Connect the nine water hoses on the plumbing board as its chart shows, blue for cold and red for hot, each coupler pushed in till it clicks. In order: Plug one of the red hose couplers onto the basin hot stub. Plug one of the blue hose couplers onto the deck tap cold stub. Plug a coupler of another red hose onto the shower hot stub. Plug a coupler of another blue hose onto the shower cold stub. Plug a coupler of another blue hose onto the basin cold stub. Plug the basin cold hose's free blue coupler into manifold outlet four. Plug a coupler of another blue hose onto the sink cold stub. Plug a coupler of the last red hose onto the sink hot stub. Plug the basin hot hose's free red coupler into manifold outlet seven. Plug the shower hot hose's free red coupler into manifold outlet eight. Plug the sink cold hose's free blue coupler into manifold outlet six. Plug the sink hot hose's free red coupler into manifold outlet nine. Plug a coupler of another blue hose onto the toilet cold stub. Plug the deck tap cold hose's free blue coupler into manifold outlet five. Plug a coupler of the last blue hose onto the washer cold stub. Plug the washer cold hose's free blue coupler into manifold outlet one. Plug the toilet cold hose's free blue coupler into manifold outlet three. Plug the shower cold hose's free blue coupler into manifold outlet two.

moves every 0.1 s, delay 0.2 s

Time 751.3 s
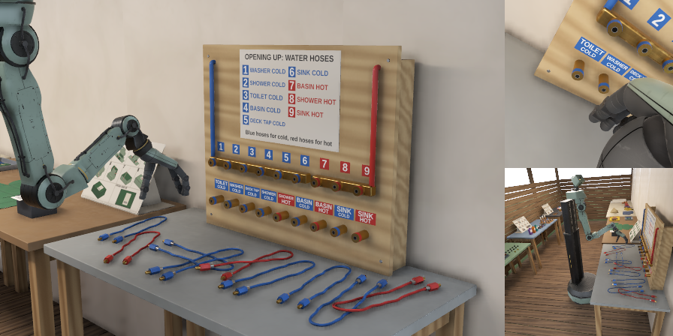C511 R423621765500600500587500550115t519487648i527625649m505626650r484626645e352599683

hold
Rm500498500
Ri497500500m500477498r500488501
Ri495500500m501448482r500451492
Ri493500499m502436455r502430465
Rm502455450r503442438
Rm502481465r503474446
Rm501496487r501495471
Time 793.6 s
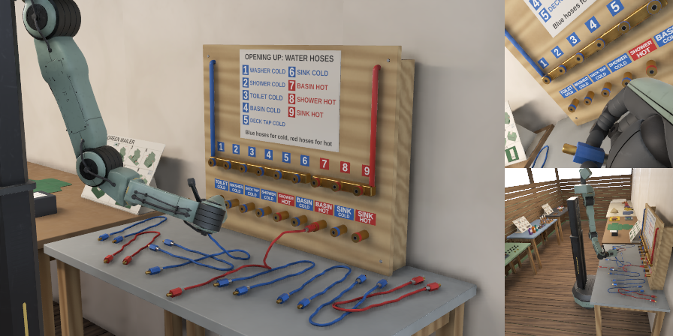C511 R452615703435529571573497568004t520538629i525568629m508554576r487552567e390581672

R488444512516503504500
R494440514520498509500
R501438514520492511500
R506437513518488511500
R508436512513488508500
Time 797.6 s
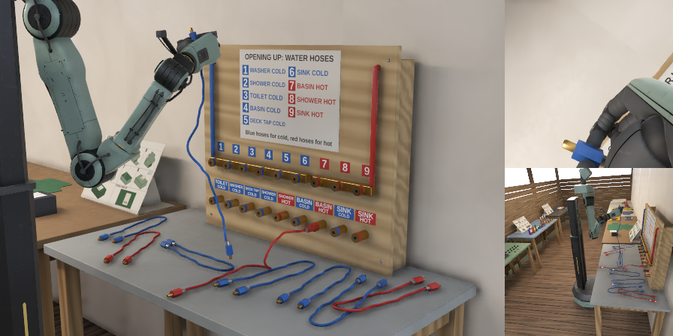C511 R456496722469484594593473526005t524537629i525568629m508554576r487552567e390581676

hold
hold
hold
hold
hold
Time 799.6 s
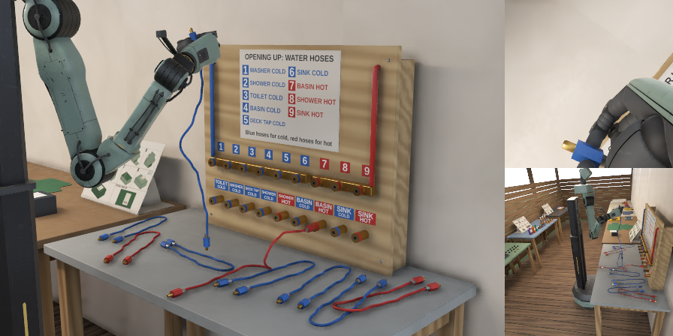C511 R456496722469483594593473526005t523538629i526569629m508554576r487552567e390581676

hold
hold
hold
hold
hold
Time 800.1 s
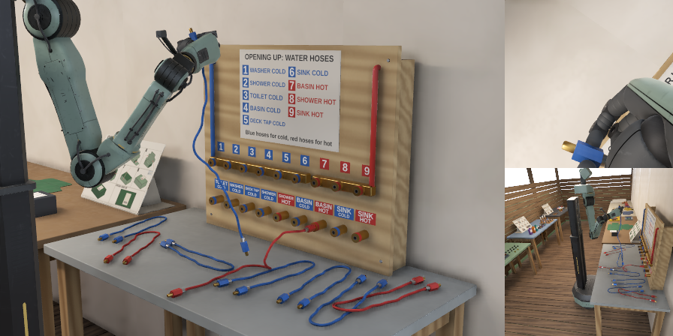C511 R456496722469483594593473526004t523538629i526569629m508554576r487552567e390581676

hold
hold
hold
hold
hold
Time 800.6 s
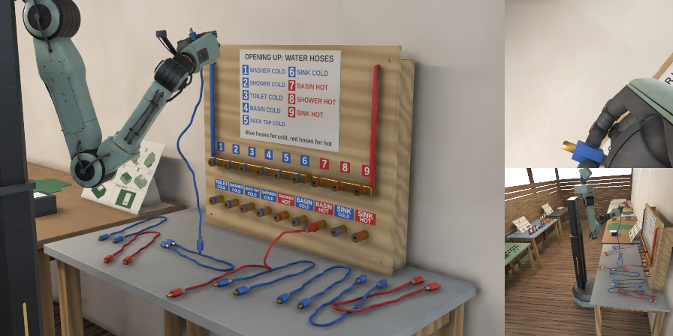C511 R456496722469483594593473526005t523538629i526569629m508554576r487552567e390581676

hold
hold
hold
hold
hold
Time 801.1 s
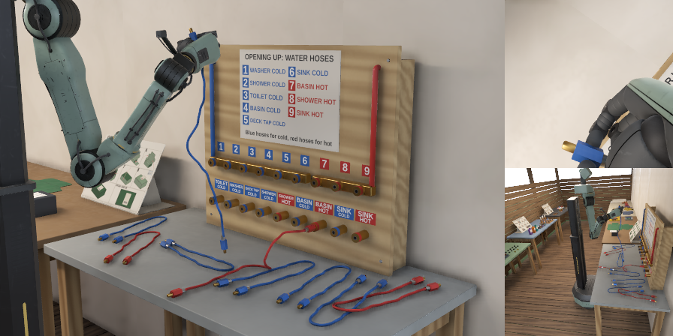C511 R456496722469483594593473526004t523538629i526569629m508554576r487552567e390581676

hold
hold
hold
hold
hold
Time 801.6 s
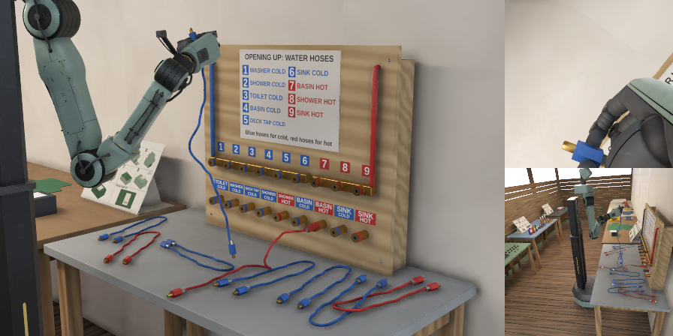C511 R456496722469483594593473526004t523538629i526569629m508554576r487552567e390581676

hold
hold
hold
hold
hold
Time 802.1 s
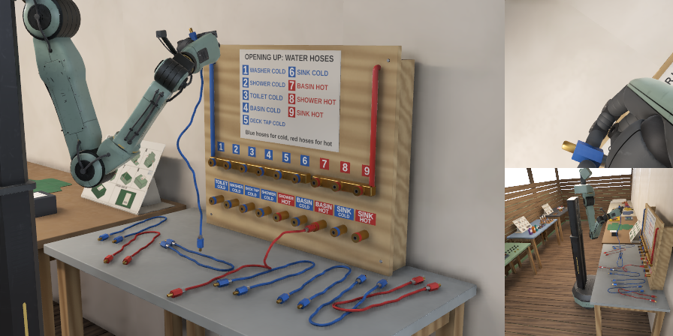C511 R456496722469483594593473526005t523538629i526569629m508554576r487552567e390581676

hold
hold
hold
hold
hold
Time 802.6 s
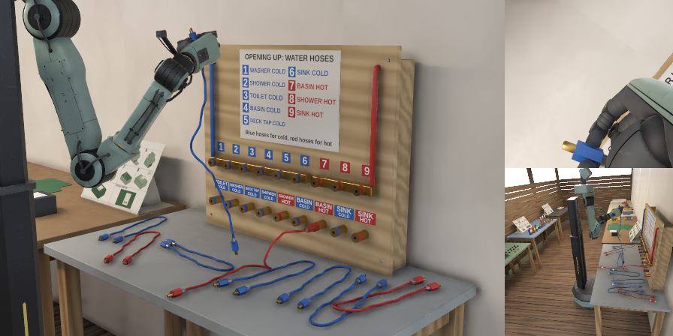C511 R456496722469483594593473526004t523538629i526569629m508554576r487552567e390581676

hold
hold
hold
hold
hold
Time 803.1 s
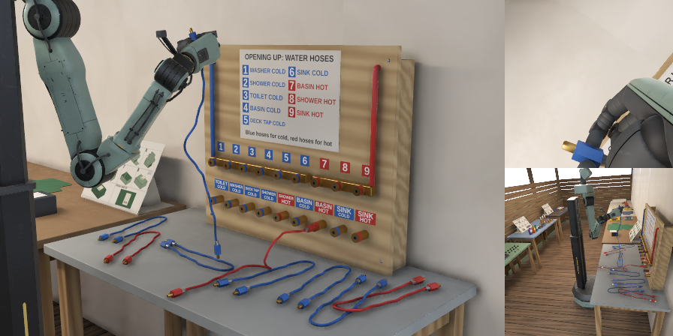C511 R456496722469483594593473526004t523538629i526569629m508554576r487552567e390581676

hold
hold
hold
hold
hold
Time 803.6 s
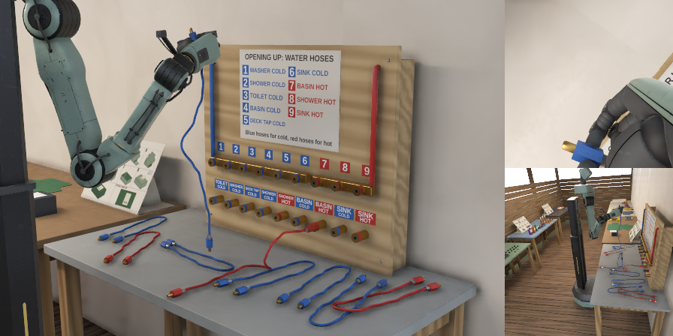C511 R456496722469483594593473526004t523538629i526569629m508554576r487552567e390581676

hold
hold
hold
hold
hold
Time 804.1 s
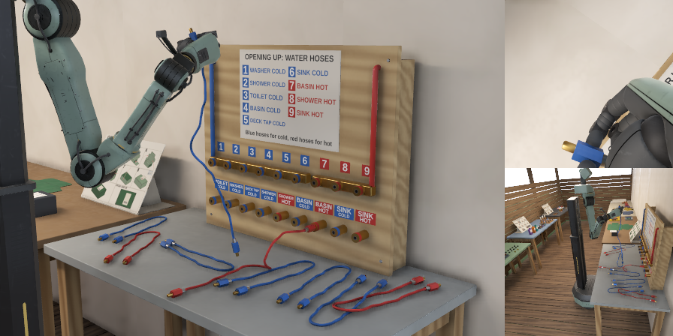C511 R456496722469483594593473526004t523538629i526569629m508554576r487552567e390581676

hold
hold
hold
hold
hold
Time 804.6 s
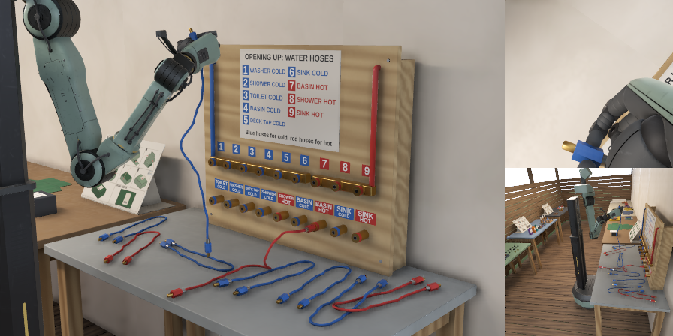C511 R456496722469483594593473526004t523538629i526569629m508554576r487552567e390581676

hold
hold
hold
hold
hold
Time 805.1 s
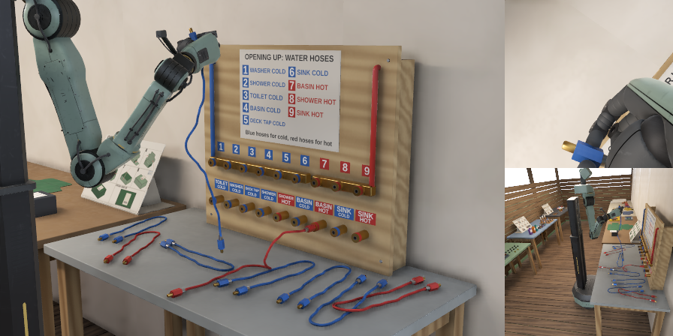C511 R456496722469483594593473526004t523538629i526569629m508554576r487552567e390581676

hold
hold
hold
hold
hold
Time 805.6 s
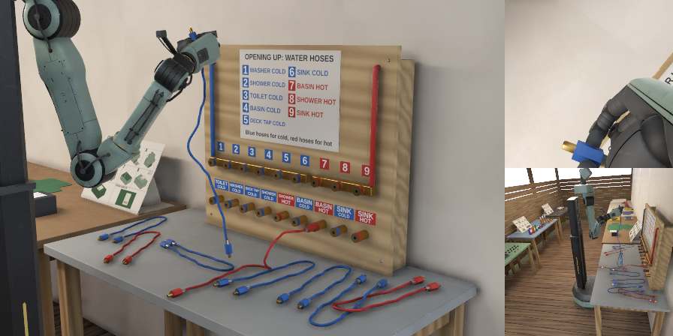C511 R456496722469483594593473526004t523538629i526569629m508554576r487552567e390581676

hold
hold
hold
hold
hold
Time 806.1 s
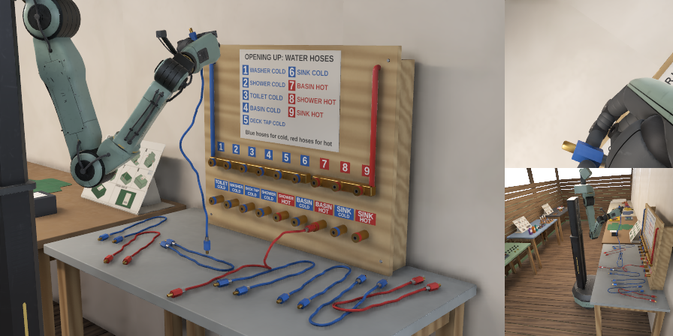C511 R456496722469483594593473526004t523538629i526569629m508554576r487552567e390581676

hold
hold
hold
hold
hold
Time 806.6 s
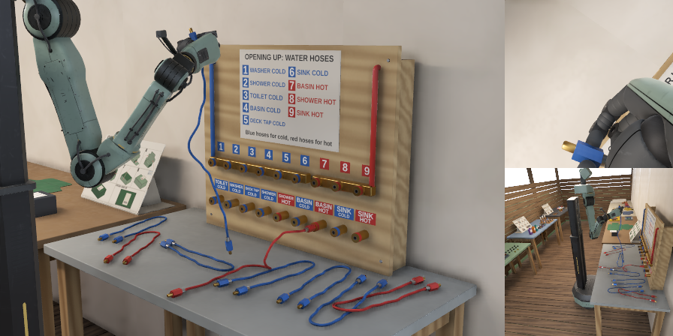C511 R456496722469483594593473526004t523538629i526569629m508554576r487552567e390581676

hold
hold
hold
hold
hold
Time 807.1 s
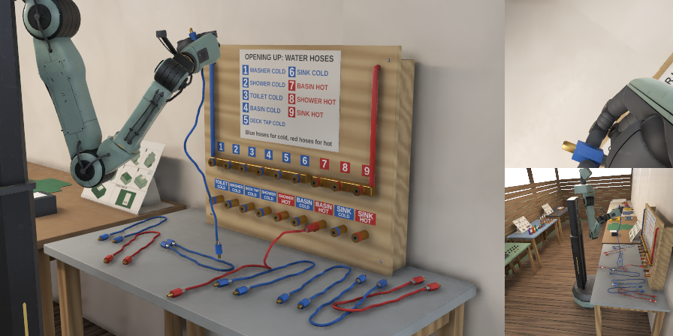C511 R456496722469483594593473526004t523538629i526569629m508554576r487552567e390581676

hold
hold
hold
hold
hold
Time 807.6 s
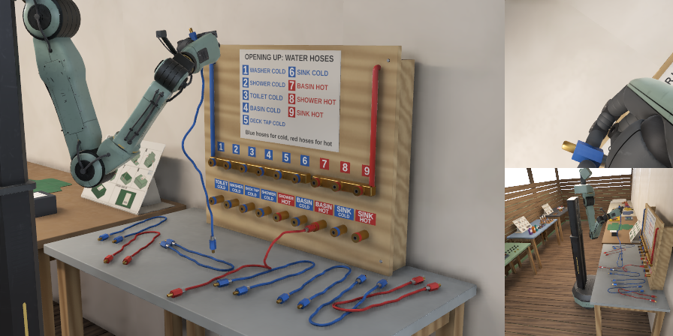C511 R456496722469483594593473526004t523538629i526569629m508554576r487552567e390581676

hold
hold
hold
hold
hold
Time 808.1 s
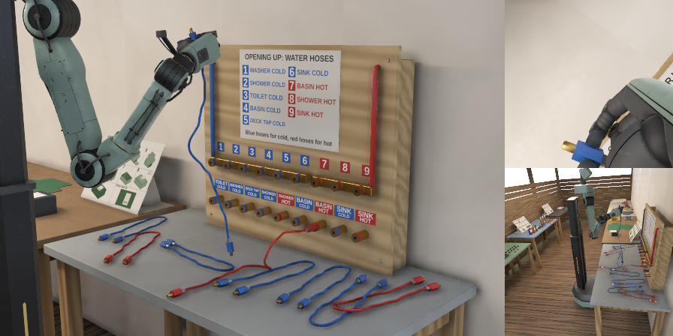C511 R456496722469483594593473526004t523538629i526569629m508554576r487552567e390581676

hold
hold
Rt505525484
hold
hold
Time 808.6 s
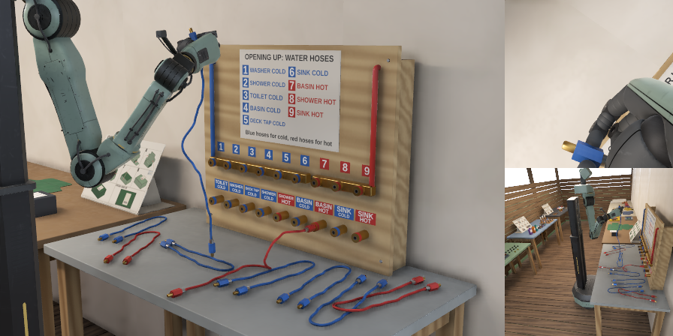C511 R456496722469483594593473526004t523538629i526569629m508554576r487552567e390581676

hold
hold
hold
hold
hold
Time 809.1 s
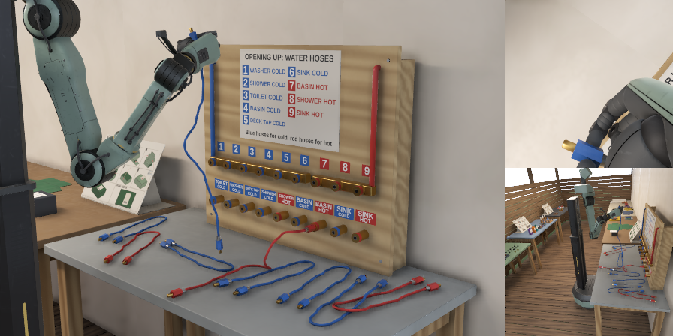C511 R456496722469483594593473526004t523538629i526569629m508554576r487552567e390581676

hold
hold
hold
hold
hold
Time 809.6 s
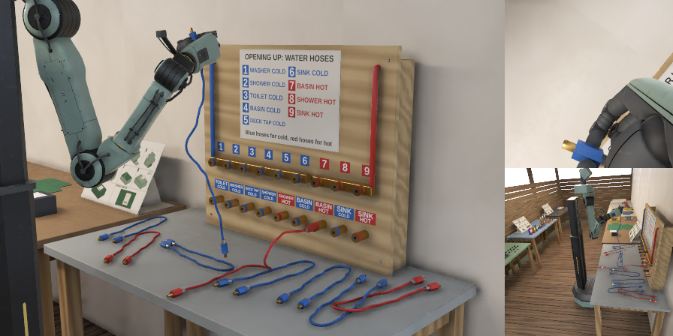C511 R456496722469483594593473526004t523538629i526569629m508554576r487552567e390581676

hold
hold
hold
hold
hold
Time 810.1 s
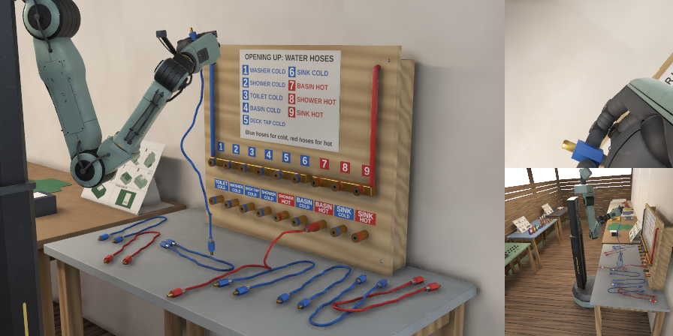C511 R456496722469483594593473526004t523538629i526569629m508554576r487552567e390581676

hold
hold
hold
hold
hold
